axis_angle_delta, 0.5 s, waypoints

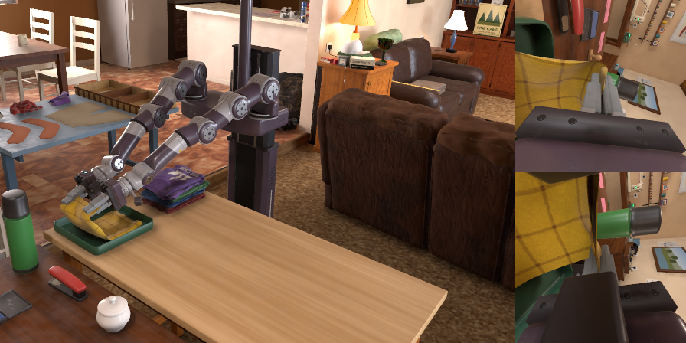R 809 -68 923, 95 9 -31, 31 0 95, 7. L 812 51 934, 95 -11 -31, 31 -1 95, 7. Base. Camera 1645 1269 1711, -75 -52 -40, -58 81 5

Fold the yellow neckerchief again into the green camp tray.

right position: 0.2 0.0 0.1; rotation: 0.24 -0.97 -0.01 0.9; gripper: 0.4
left position: 0.1 0.0 0.0; rotation: 0.07 -1.00 0.02 0.5; gripper: 0.7
base: 0.0 0.0 0.0
